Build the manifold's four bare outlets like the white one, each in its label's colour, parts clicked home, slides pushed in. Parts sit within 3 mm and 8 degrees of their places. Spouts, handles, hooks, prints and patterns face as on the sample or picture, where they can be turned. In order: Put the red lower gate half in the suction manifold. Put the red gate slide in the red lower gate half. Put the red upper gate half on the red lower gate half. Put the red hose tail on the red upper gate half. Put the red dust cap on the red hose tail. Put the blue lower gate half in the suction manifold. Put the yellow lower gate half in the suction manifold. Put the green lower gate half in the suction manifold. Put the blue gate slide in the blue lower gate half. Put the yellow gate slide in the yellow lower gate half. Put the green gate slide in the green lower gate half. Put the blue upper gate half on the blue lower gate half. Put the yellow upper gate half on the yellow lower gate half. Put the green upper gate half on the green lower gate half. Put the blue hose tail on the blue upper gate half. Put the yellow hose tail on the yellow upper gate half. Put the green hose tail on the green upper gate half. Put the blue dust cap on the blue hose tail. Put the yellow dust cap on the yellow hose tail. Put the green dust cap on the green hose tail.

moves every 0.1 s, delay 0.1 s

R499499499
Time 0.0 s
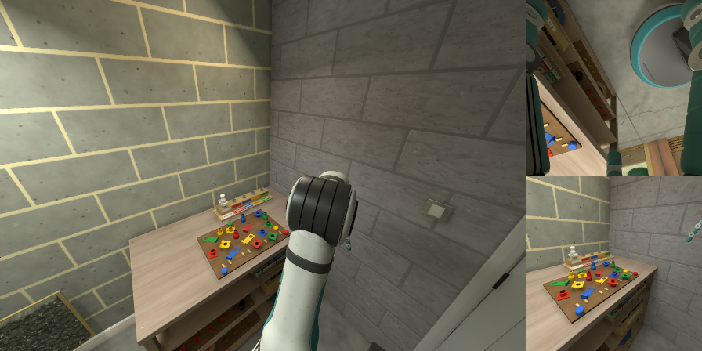C526 R567645391500600500434500425158t500410647i585472647m553573647r447573647l415472647e522541311 E451526

E510507
E534523
E567545
E598566
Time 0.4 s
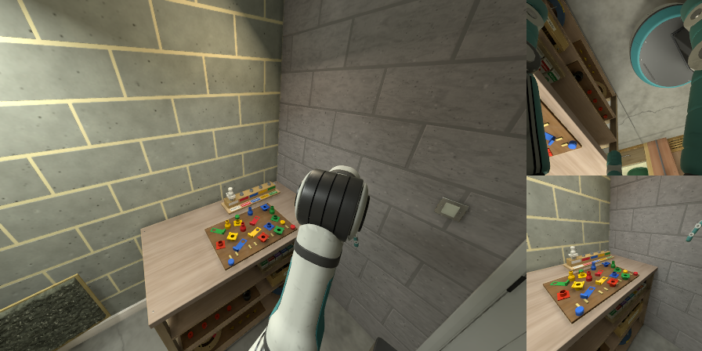C531 R587643382500600500425500434158t500410647i585472647m553573647r447573647l415472647e531539308 E458531

E615578
E616578
E598566
E566544
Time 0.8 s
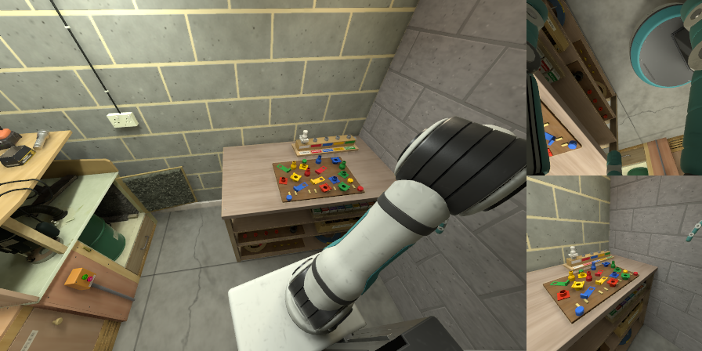C550 R648637328500600500403500477158t500410647i585472647m553573647r447573647l415472647e565533287 E486550

hold
hold
hold
hold
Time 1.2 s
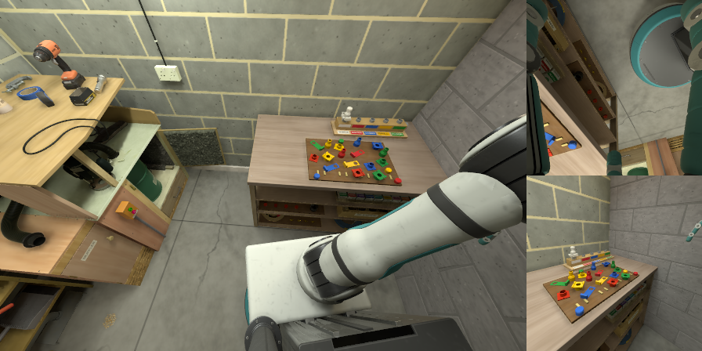C554 R658636310500600500401500488158t500410647i585472647m553573647r447573647l415472647e571531280 E493554

hold
hold
R492502506500503500500
R483504513500507500500
R473506522500510500500
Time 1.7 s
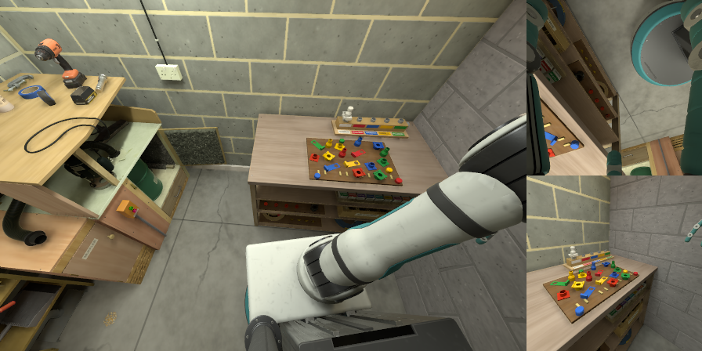C554 R655637313500600500400500493158t500410647i585472647m553573647r447573647l415472647e569531281 E493554

R465508529500514500500
R460510532500516500500
R459510533500516500500
R460510533500516500500
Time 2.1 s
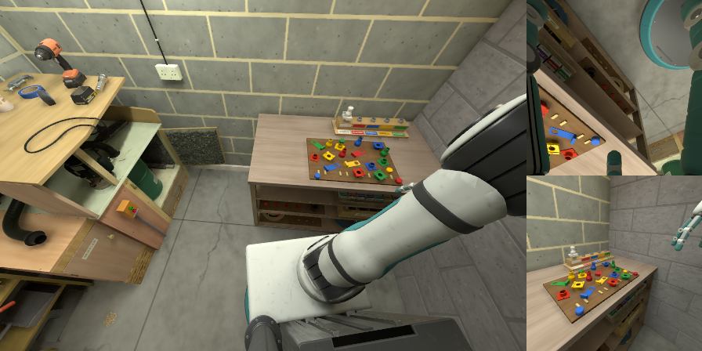C554 R639641327500600500401500516158t500410647i585472647m553573647r447573647l415472647e562529283 E493554

R460511532501516500500
R460511532501516500500
R460510532500516501500
R460510533500516501500
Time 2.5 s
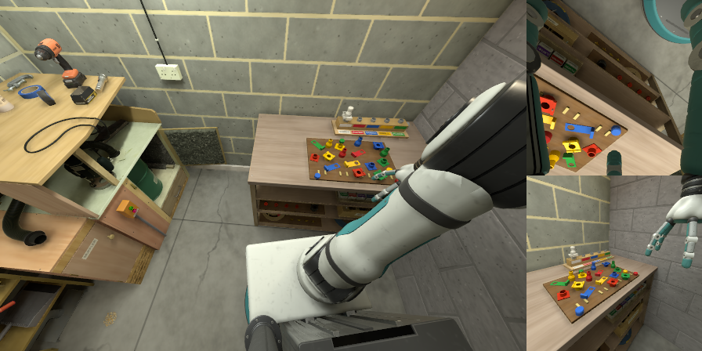C554 R621646341500600499408501540158t500410647i585472647m553573647r447573647l415472647e557528285 E493554

R460511532501516500500
R461511532501516500500
R461510532501516501500
R461510533501516501500
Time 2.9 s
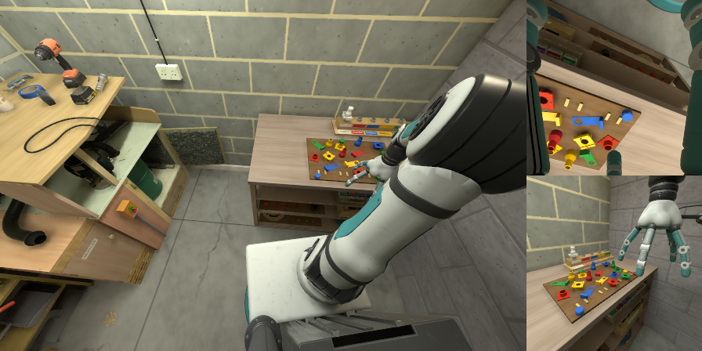C554 R604651356500600500421501561158t500410647i585472647m553573647r447573647l415472647e555529290 E493554

R460511532500516500500
R460511532500516500500
R461510532501516501500
R461510532501516501500
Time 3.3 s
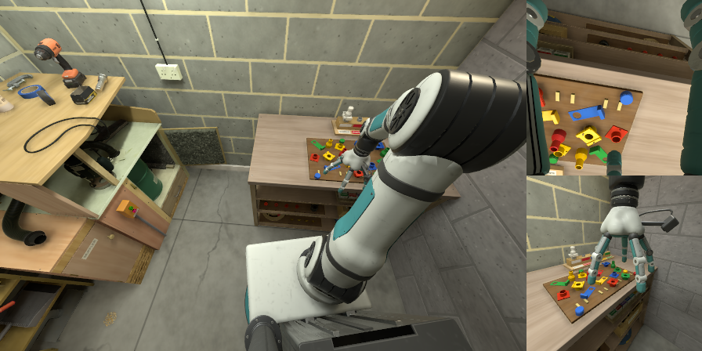C554 R586656371501600499438501579158t500410647i585472647m553573647r447573647l415472647e553531298 E493554

R461510532501516500500
R461510532501516500500
R461510532501516501500
R461511532501516501500
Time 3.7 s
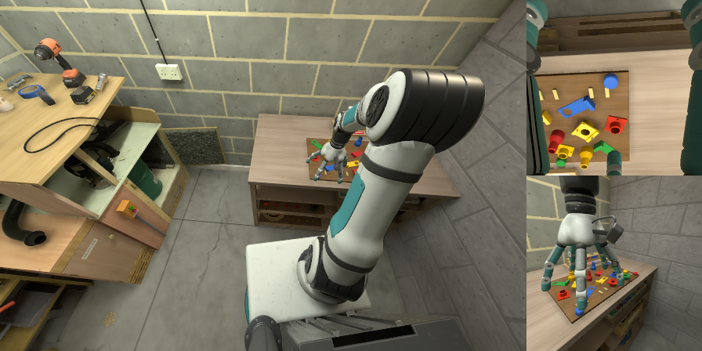C554 R568661385501600500460501591158t500410647i585472647m553573647r447573647l415472647e549535308 E493554

R462510531501516501500
R465509528500514501500
R470507524500512500500
R478505518501509500500
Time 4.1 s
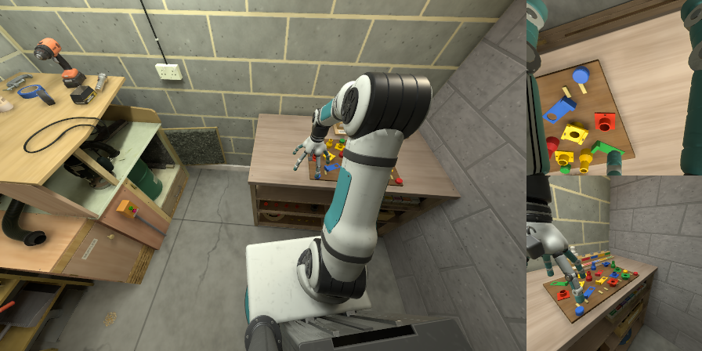C554 R553666398501600499481501598158t500410647i585472647m553573647r447573647l415472647e545540319 E493554

R487503511501506501500
R495501504
hold
hold
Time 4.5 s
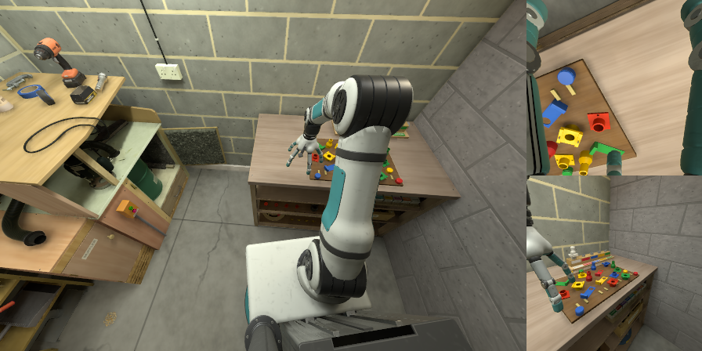C554 R549667401500600500486500599158t500410647i585472647m553573647r447573647l415472647e544542321 E493554

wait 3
R501499498
hold
R501498499
hold
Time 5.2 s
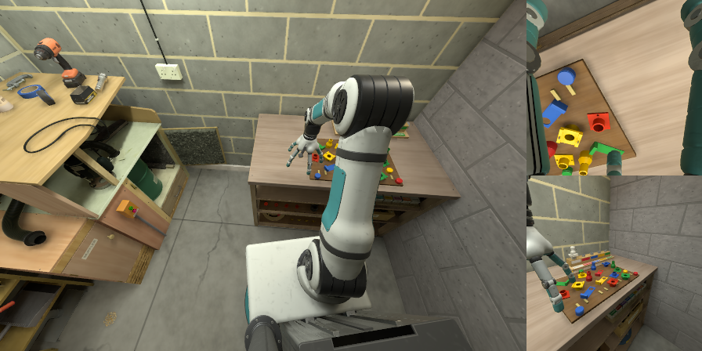C554 R549666401500600500486500599158t500410647i585472647m553573647r447573647l415472647e544542321 E493554

hold
Rt500505501i514495492m498497500r502497500l486495492
Rt500519505i518494490l482494490
Rt500519505i517494489m498497500r502497500l483494489
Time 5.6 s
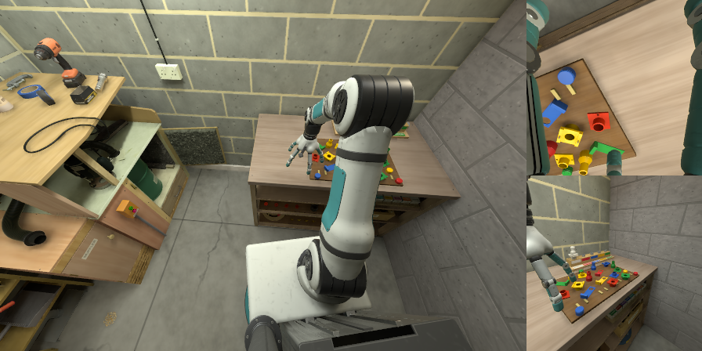C554 R549666401500600500486500599155t500417648i596469641m551570647r449570647l404469641e544542321 E493554

Rt500517503i515495489m498498500r502498500l485495489
Rt500511501i510497492l490497492
Rt500508500i507498494l493498494
Rt500508499
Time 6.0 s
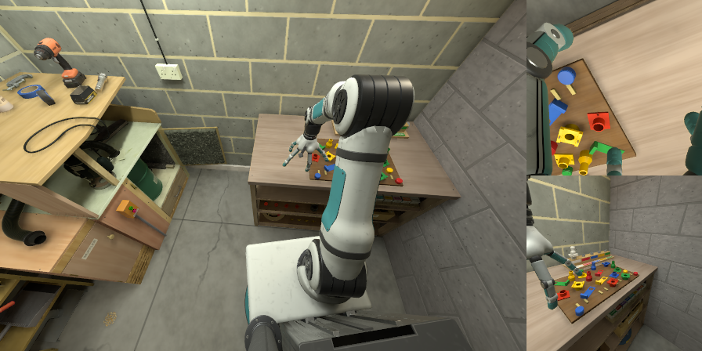C554 R549666401500600500486500599139t500436652i610464631m549568647r451568647l390464631e544542321 E493554

Rt500508499
Rt500508498
Rt500508497
Rt500508497
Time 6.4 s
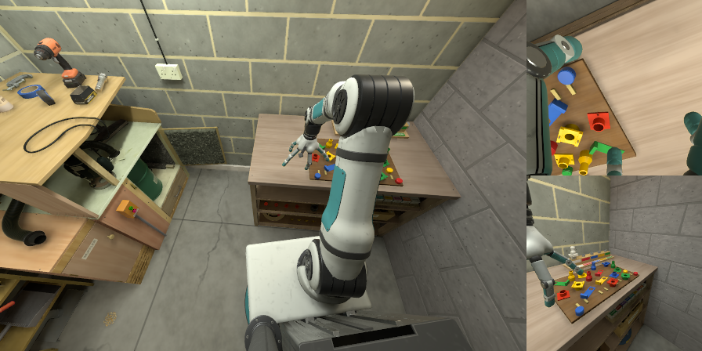C554 R549666401500600500486500599132t500446650i611464630m549568647r451568647l389464630e544542321 E493554

Rt500507497
hold
B502496499
B504490497
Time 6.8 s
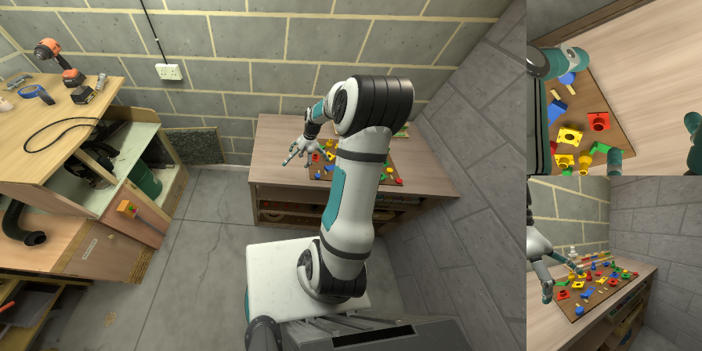C554 R550666401500600500486500599127t500453647i611464630m549568647r451568647l389464630e544542321 E493554

R502500500 B507482496
B510474494
B514467492
B516462491
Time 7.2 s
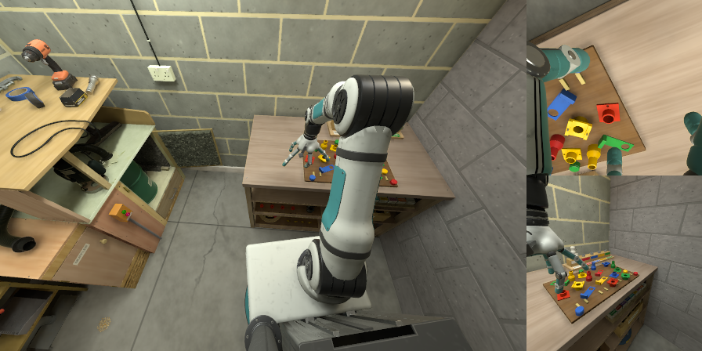C554 R550666402500600500486500599127t500453647i611464630m549568647r451568647l389464630e545542321 E493554

B518456489
B520451488
B521446487
B523443486
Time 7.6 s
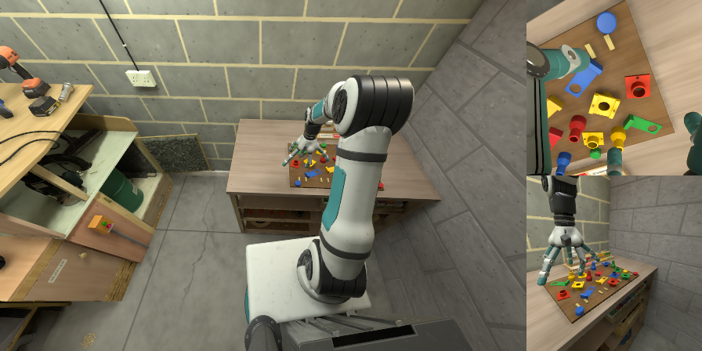C554 R550666401500600500486500599127t500453647i611464630m549568647r451568647l389464630e544542321 E493554

B524440485
B525437484
B526435484
B526435484
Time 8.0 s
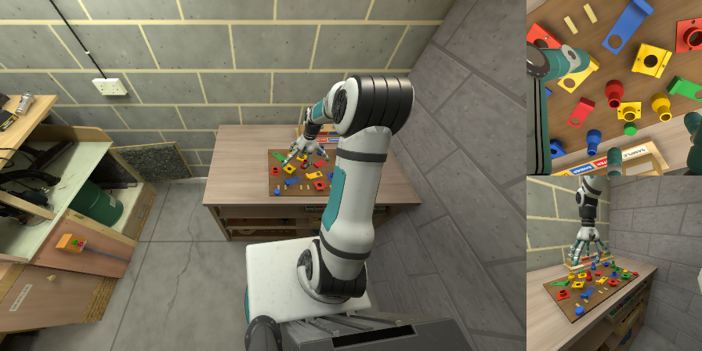C554 R549666401500600500486500599127t500453647i611464630m549568647r451568647l389464630e544542321 E493554

B525436485
B525437485
B525439485
B523442485
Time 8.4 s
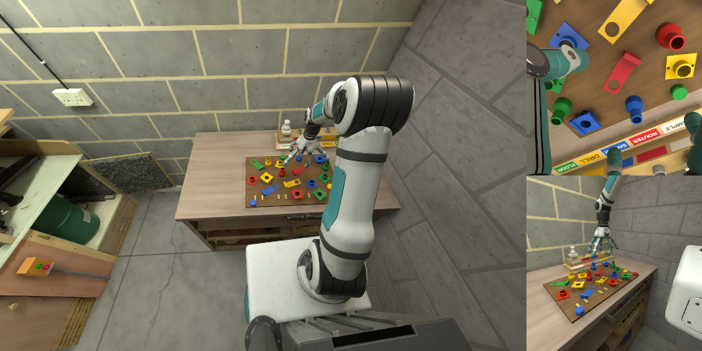C554 R549666401500600500486500599127t500453647i611464630m549568647r451568647l389464630e544542321 E493554

B522446487
B520451488
B518456489
B516461490
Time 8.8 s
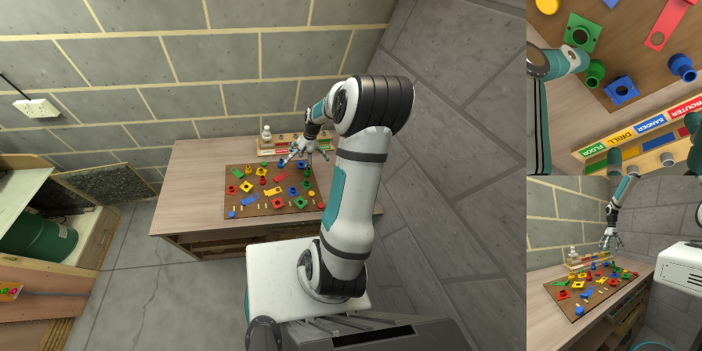C554 R549667401500600500486500599127t500453647i611464630m549568647r451568647l389464630e543542320 E493554

B513467492
B510474494
B508481495
B505488497
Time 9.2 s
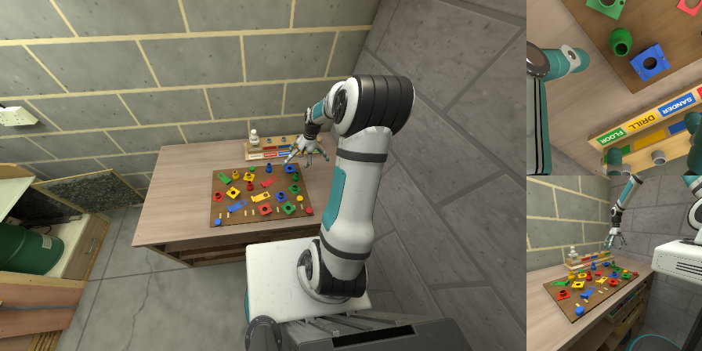C554 R549667401499600500486500599127t500453647i611464630m549568647r451568647l389464630e543542320 E493554

hold
hold
hold
hold
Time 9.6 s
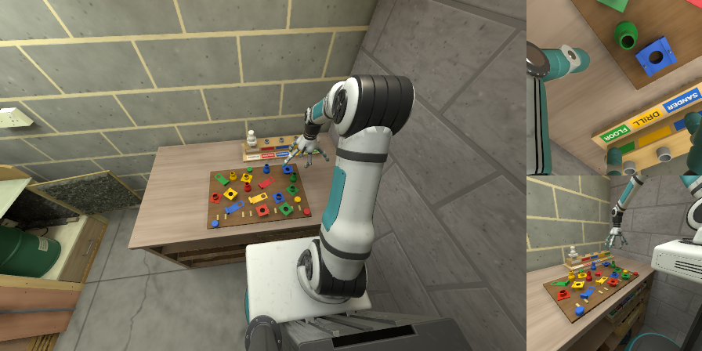C554 R549666401500600500486500599127t500453647i611464630m549568647r451568647l389464630e544542321 E493554

hold
hold
hold
hold
R499493502
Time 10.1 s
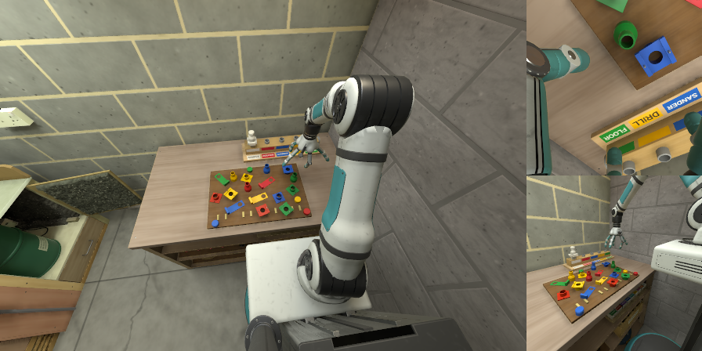C554 R549666401500600500486500599127t500453647i611464630m549568647r451568647l389464630e544542321 E493554

R497488508
R493489521502500500500
R488495534
R484503543502500501500
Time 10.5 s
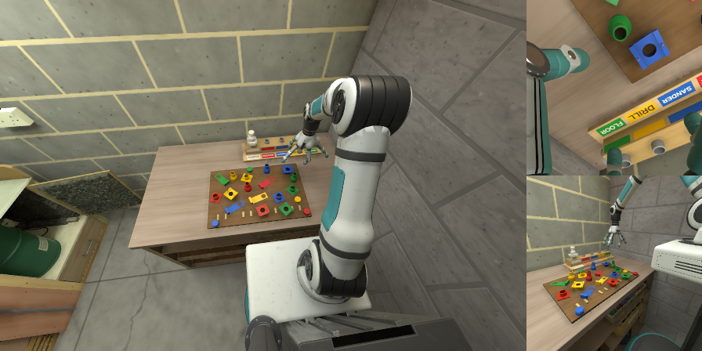C554 R547663409500600501486499599127t500453647i611464630m549568647r451568647l389464630e542545325 E493554

R483510546503500501500
R484514546504500500500
R484516545504500500500
R483519544504500501500
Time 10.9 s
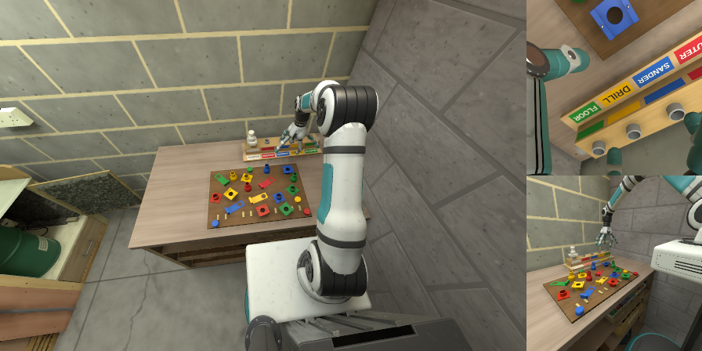C554 R539668429499600505486495599127t500453647i611464630m549568647r451568647l389464630e540558338 E493554

R484521544504500501500
R485522544
R485523542503500500500
R487524536504500500500
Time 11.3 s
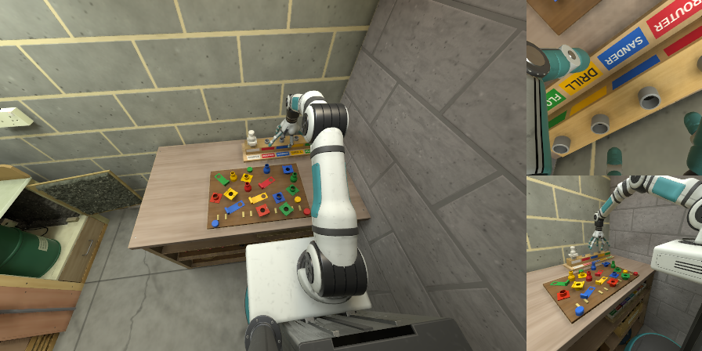C554 R532677449499600508486492599127t500453647i611464630m549568647r451568647l389464630e536579350 E493554

R490522529
R494517519502500501500
R497512509502500501500
R500505503
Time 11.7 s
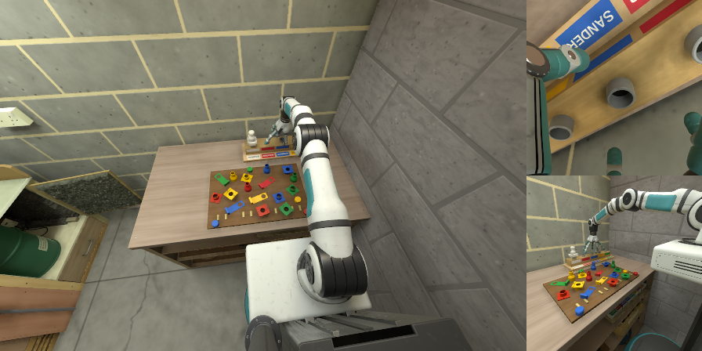C554 R528686460498599511486489598127t500453647i611464630m549568647r451568647l389464630e535596355 E493554

hold
hold
hold
R501510499
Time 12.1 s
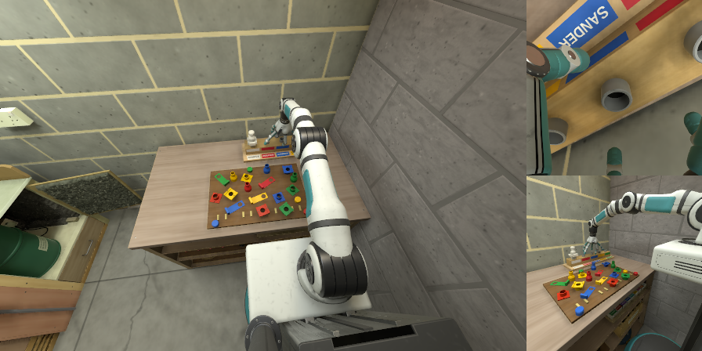C554 R527687461498599512486488598127t500453647i611464630m549568647r451568647l389464630e535596356 E493554

R501521499
R501522499
R501515499
R501511498
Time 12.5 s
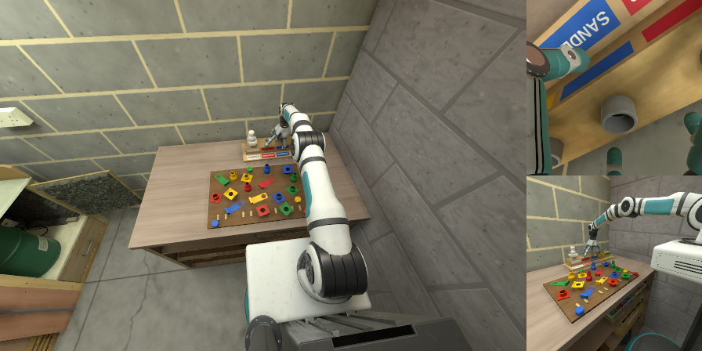C554 R528696461498599512486488598127t500453647i611464630m549568647r451568647l389464630e535602356 E493554

R501508499
R501505499
hold
hold
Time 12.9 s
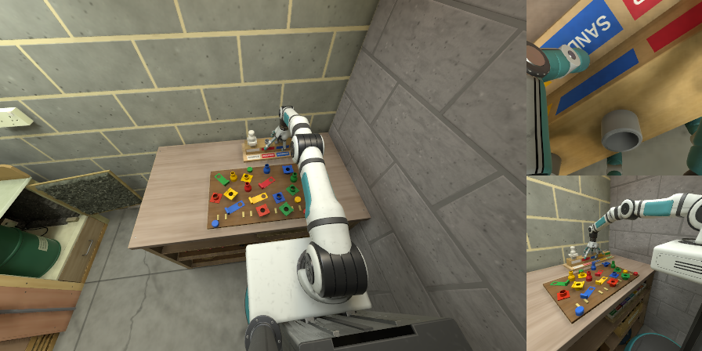C554 R528699461498599512486488598127t500453647i611464630m549568647r451568647l389464630e535604357 E493554

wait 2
R501498495499500499500
R501498491497500499500
R502497486495500500500
R503497482493501500500m500499500r500499500
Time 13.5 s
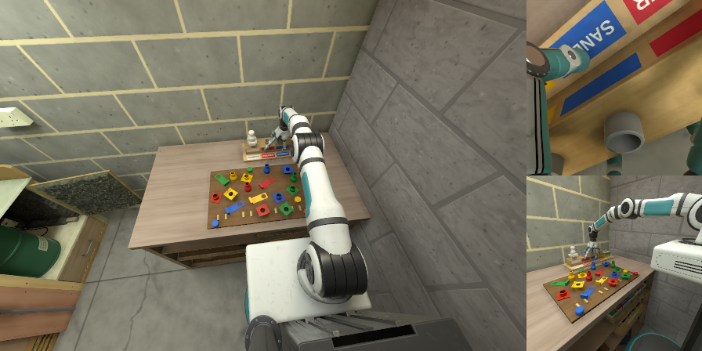C554 R528698459499600509486491599129t500453647i611464630m549570647r451570646l389464630e535602356 E493554

R503497478493502499500m501494501r500494501
R504497475495502499500m501484503r499484503
R504498475497502500500m502476505r499475506
R504499478499502500500m500476505r500475506
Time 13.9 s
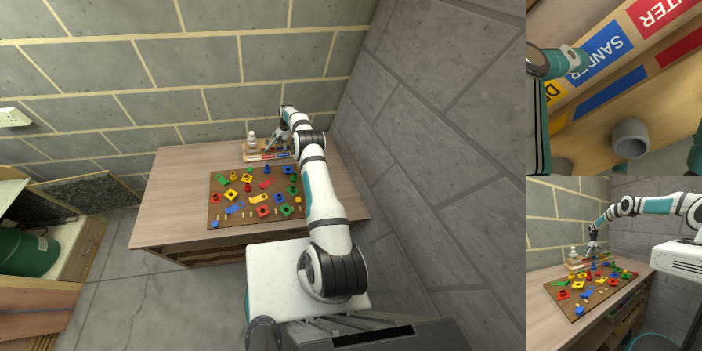C555 R529697451500600501488499599139t500453647i611464630m550577644r450579643l389464630e535596354 E493554

R503501480499502500500
R502500485t500501500m500480504r500480504
R502502488
R502501492
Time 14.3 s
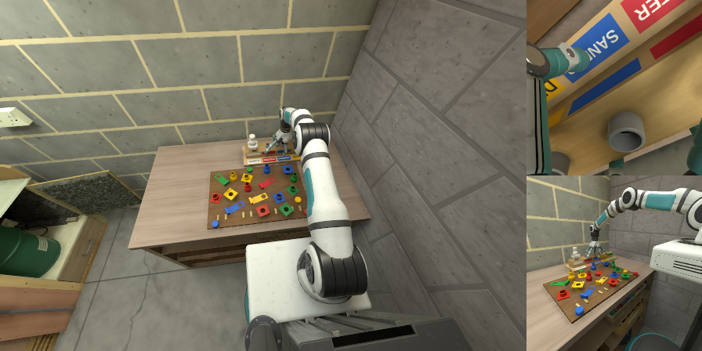C555 R529697447500600501489499599130t500453647i611464630m551569646r450572646l389464630e535590353 E493554

R502501497499501500500
R501501501
R501502502t500499500r499485502
R500502502
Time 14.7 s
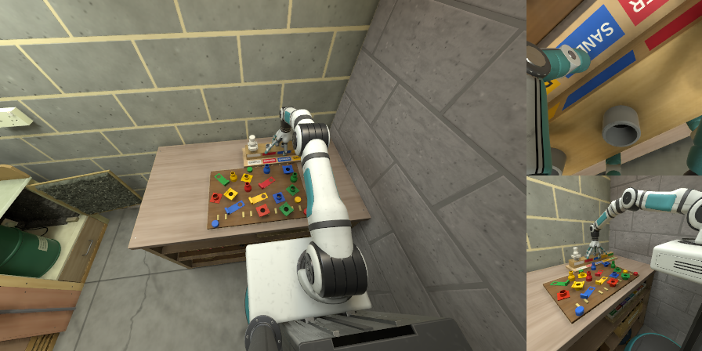C554 R529697449500600501490499599121t500454647i611464630m551560648r450563648l389464630e535594355 E493554

hold
Rr500493501
Rr501494501
Rr502494501
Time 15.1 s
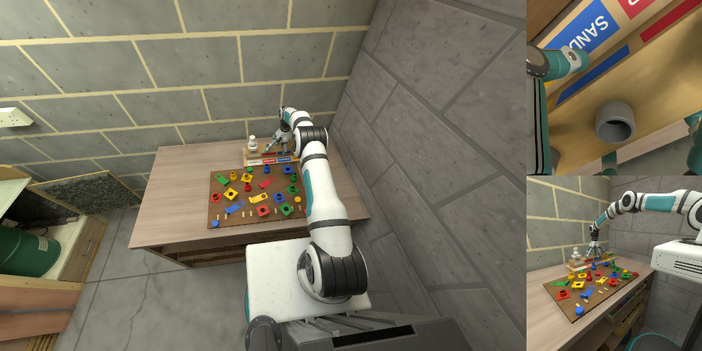C554 R529697450500600501490499599117t500453647i611464629m551556649r449558648l389464630e535595355 E493554

R501499498t500501500i477508515m497511498r502508498l523508515
R501492500i469510517l531510517
R501482502i468511515r502507499l530510514
R500469501500498500500i473511510l522508507
R497463494500495500500i483507503l516507502
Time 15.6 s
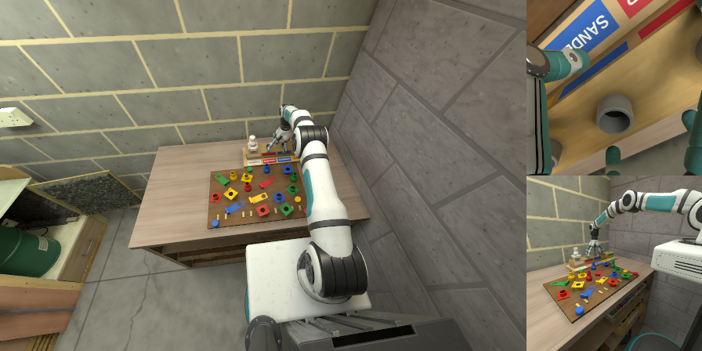C554 R529692451500600500490500599124t500454647i583472645m548566647r452566647l418472645e535592355 E493554

R493468479500489500500i487504501l512504501
R490480465500483500500i489503500l511504500
R488488457500479500500t500488500i489503500l510503500
R487493451500476500500t500487500i489504500l511504500
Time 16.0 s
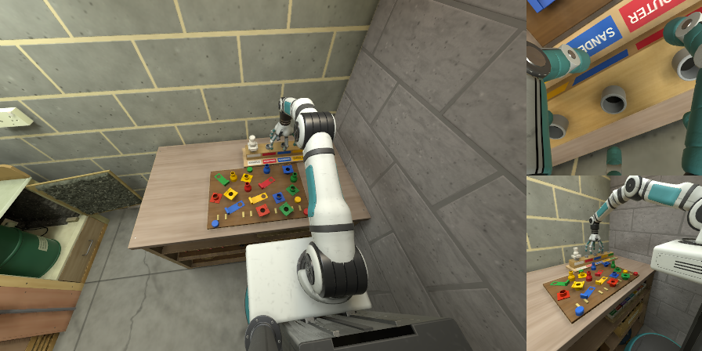C554 R525680440500600500470500595124t500453647i567478646m548566647r452566647l433478647e533571346 E493554

R486496447500474500500t500490500i489504500l511504500
R485498445499473500500t500497500i489504500l511504500
R484500445499473500500t500501500i489504500l511503500
R485501445499474500500i489504500l511503500
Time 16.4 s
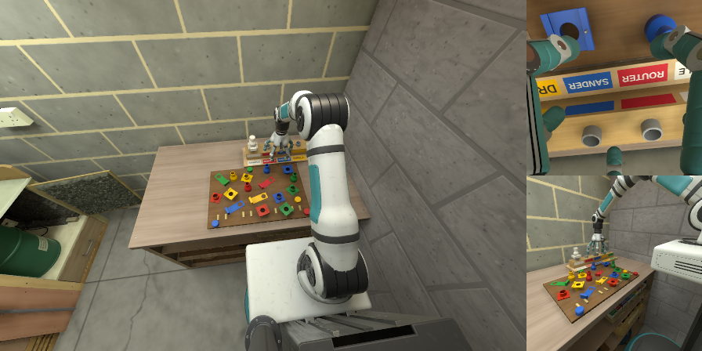C554 R518679417500600501435499576132t500442647i554483646m548566647r452566647l446483647e530554334 E493554

R485502446499474500500t500502500i495501500l505501500
R485503447499474500500t500502500i495501500l505502500
R485504448500474500500t500503500
R485504448500474500500t500504500i497501500l503501500
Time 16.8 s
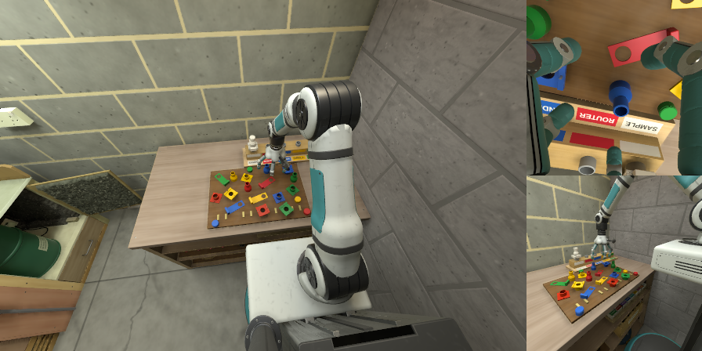C554 R511681394500600501410500544131t500444647i546485646m548566647r452566647l454485647e527544322 E493554

R485505448499474500500t500506500
R485506448499474500500
R485507449499474500500t500505500
R486508449499474500500t500502500
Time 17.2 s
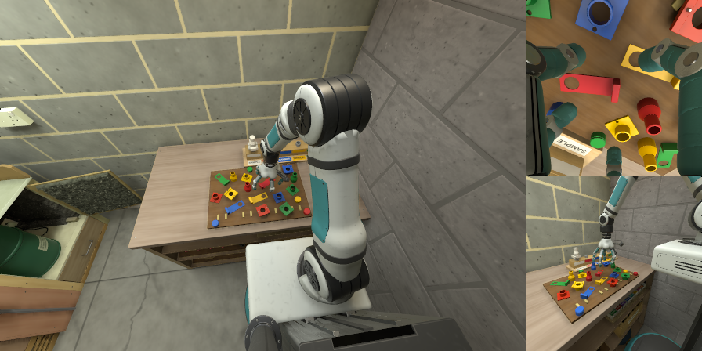C554 R504683371500600500400500504127t500450647i544486646m548566647r452566647l456486647e524538313 E493554

R487510452499475501500t500509498i487504497m491487503r509487503l513504497
R488511457500478501500t500501500i500501500m499499500r500499500l501500500
R491510467500483500500t500501500i502499500m499499499r501499499l498499500
R494509479499489500500i506498501m500500498r500500498l494498501
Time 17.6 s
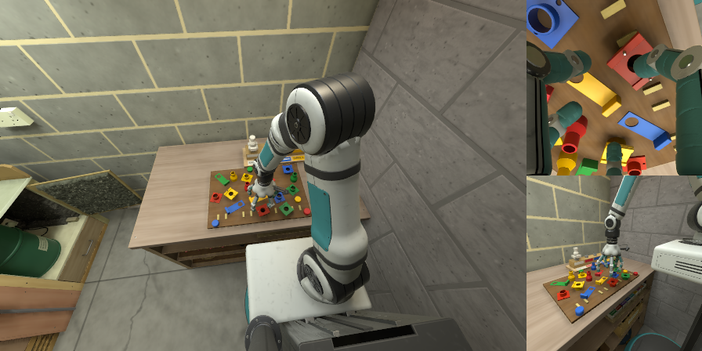C554 R498688351500600501405500469115t500455646i539488646m545561648r455561648l461487646e520536308 E493554

R498507489499495501500m496495499r504495499
R500503496500498501500m494492499r505493499
Rm494491500r506492500
Rm494491500r507491500
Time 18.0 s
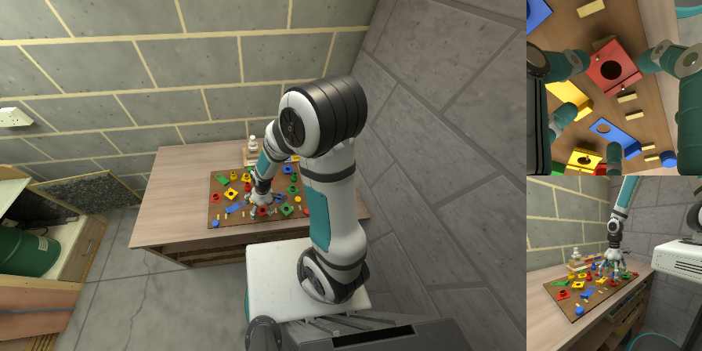C554 R496691347500600500408500461108t500454646i543486646m541556646r459557646l457486646e519537308 E493554

Rm493491500r507491500
Rm493491500r507490500
Rm493491500r507491500
Rm493490500r507490500
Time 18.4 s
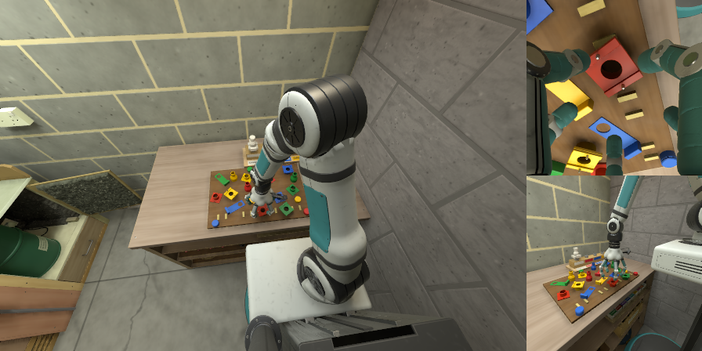C554 R496691347500600500408500461090t500454646i543486646m533546646r467546647l457486646e519537308 E493554

Rt500512497i484505496m491487498r509487498l516505496
Rt500500501i501500500m500500501r500499500l499500500
Rt500498501i503499501m500501501r500501501
R501500499t500499500i501500500m497496499r503496499l499500500
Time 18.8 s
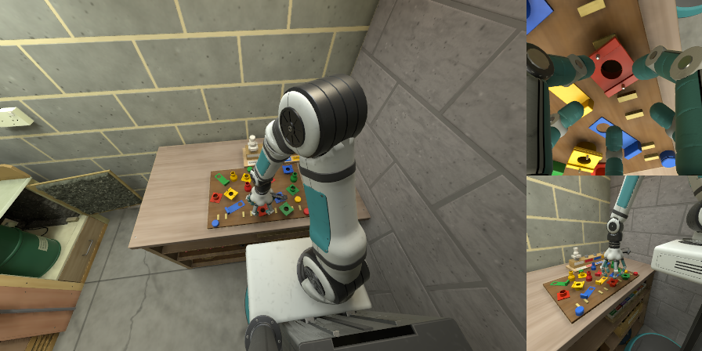C554 R496691347500600500408500461073t500458646i538488645m527537646r473537646l462488645e519537308 E493554

Rt500497500i504499501m499499500r501499500l496499501
Rt500498500
hold
hold
